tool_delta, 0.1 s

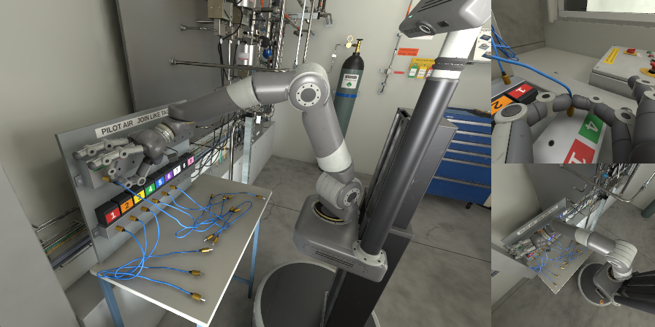R -332 322 502, -50 46 -74, -16 -88 -44, 0, tips 0 -15 159, 30 95 176, 0 7 161, -30 96 176. Camera 1353, 3 45 89, 100 -6 0

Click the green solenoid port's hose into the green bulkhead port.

R486499497500498500500t500518488i500499500m500473480r500499500
